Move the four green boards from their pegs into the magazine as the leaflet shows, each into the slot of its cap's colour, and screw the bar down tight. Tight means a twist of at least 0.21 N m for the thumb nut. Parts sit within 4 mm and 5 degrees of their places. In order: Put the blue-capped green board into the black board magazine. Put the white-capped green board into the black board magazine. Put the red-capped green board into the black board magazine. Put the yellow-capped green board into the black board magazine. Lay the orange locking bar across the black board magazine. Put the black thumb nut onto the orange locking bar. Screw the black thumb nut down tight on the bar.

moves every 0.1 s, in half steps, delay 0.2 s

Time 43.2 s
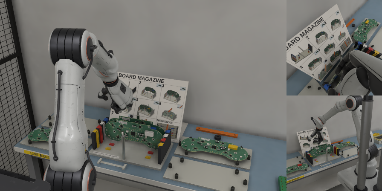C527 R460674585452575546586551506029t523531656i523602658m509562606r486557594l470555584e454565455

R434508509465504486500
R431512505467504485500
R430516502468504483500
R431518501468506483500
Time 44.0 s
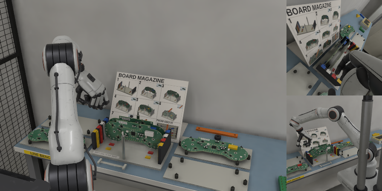C527 R433681585476597506595524479029t523531656i523602658m509562606r486557594l470555584e439584483

R426552483479510479500
R433566482482510483500
R450576483488506488500
R473572487493502492500
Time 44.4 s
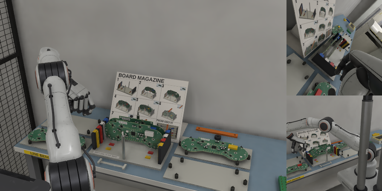C527 R418690581492599491595505469029t523531656i523602658m509562606r486557594l470555584e426604495

R490554493498500499500
R499534497
R503512499501500503500
hold
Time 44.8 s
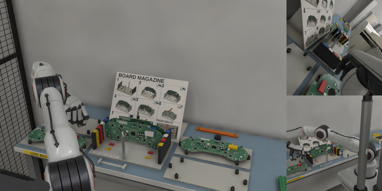C527 R414704580497599487594498467029t523531656i523602658m509562606r486557594l470555584e420618500

hold
R500498496
hold
hold
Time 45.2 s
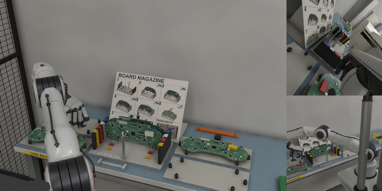C527 R414705580496599487594499467029t523531656i523602658m509562606r486557594l470555584e420619500

R501516498
R501534498
R502548496
R501550498
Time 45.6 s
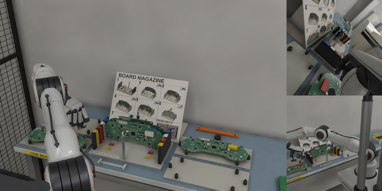C527 R414707580496599487594499467029t523531656i523602658m509562606r486557594l470555584e420619500

R501542498
R501532498
R499522497
R502518496
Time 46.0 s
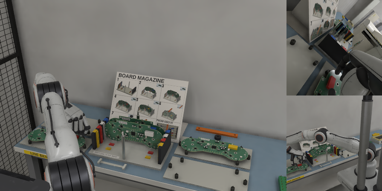C527 R414718580496599486594499467029t523531656i523602658m509562606r486557594l470555584e419625502

R501508498
R501502498
hold
hold
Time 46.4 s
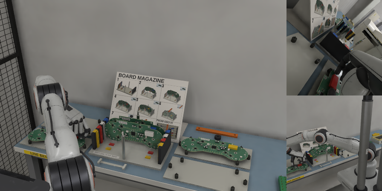C527 R413720580496599487594499467029t523531656i523602657m509562606r486557594l470555584e419627502

Rt501505499i501495499
R502504496
R502506496
R500506496t500501500i500496501
Ri500496501
R500508496i500496501
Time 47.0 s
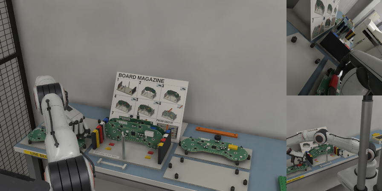C527 R414721580497599487594499467024t524535655i524598656m509562606r486557594l470555584e419627502

Ri500496501
Rt500504500i500498500m500500499
Rt501510498i501493498m500500496r500501497l500501497
Rt502515496i502488496m500499495r500500496l501500496
R502508496t502515495i502487495m500500495r500500496l501501496
R502508496i502486496m500500495r499500496l501501496
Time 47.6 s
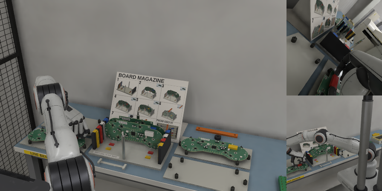C527 R413721580497599487594499466021t523536654i524594655m509562604r486557593l470556583e419627502

Ri502487496m500500496r499500496
Rm500500496r500501496l500501497
Rm500500496r500501496l500501497
Rm500500496r500501496l500501497
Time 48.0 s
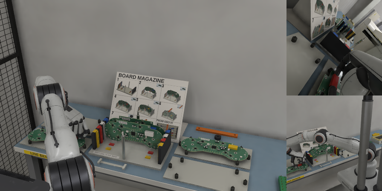C527 R413721580497599488594499467019t524537654i524594655m509562597r486557587l470557578e419627502

Rt502514496m500500496r500501496l500501497
R502496496
R503476495m500502498r499502498l500501498
R504446497501498503500
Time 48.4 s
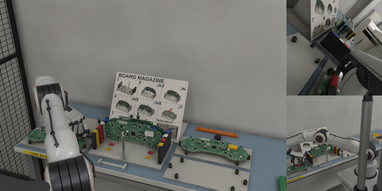C527 R413721580497599488594499467019t524537654i524594655m509562592r486558582l469558574e419627502

R505416503503498508500
R511408510508496515500t501515495i502487495m500501499r500502499
R517416515515494525500
R522428515521494530500
